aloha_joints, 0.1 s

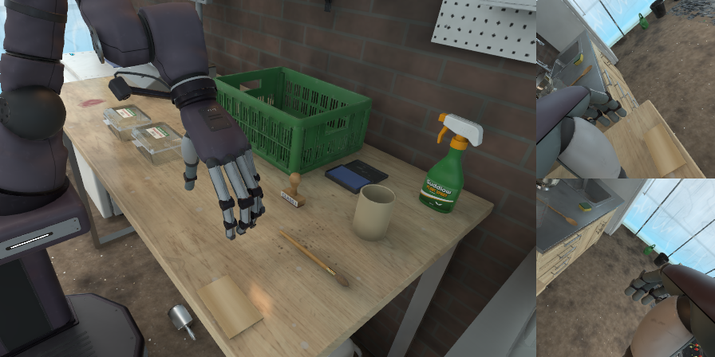R joints -53 19 7 79 -44 81 59, 483 82 461, 0 0 -100, 100 0 0, 114, tips 15 -24 137, 21 109 141, 4 109 141, -13 110 136, -28 111 118. L joints 19 -8 12 128 -27 22 7, 492 343 176, 1 0 -100, -100 2 -1, 114, tips 15 24 137, 21 -109 141, 4 -109 140, -13 -110 136, -28 -111 118. Torso joints 516. Camera 858 134 494, -63 56 -54, 63 77 5
[0.324, -0.136, 0.209, 2.234, -0.469, 0.381, 0.126, 1.00, 0.015, 0.024, 0.137, 0.021, -0.109, 0.141, 0.004, -0.109, 0.140, -0.013, -0.110, 0.136, -0.028, -0.111, 0.118, -0.924, 0.329, 0.114, 1.371, -0.767, 1.406, 1.031, 1.00, 0.015, -0.024, 0.137, 0.021, 0.109, 0.141, 0.004, 0.109, 0.141, -0.013, 0.110, 0.136, -0.028, 0.111, 0.118, 0.516]

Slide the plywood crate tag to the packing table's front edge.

[0.410, -0.006, 0.239, 2.288, -0.796, 0.203, 0.407, 1.00, 0.015, 0.024, 0.137, 0.021, -0.109, 0.141, 0.004, -0.109, 0.141, -0.013, -0.110, 0.136, -0.028, -0.111, 0.118, -0.924, 0.329, 0.115, 1.370, -0.766, 1.407, 1.030, 1.00, 0.015, -0.024, 0.137, 0.021, 0.109, 0.141, 0.004, 0.109, 0.141, -0.013, 0.110, 0.136, -0.028, 0.111, 0.118, 0.516]
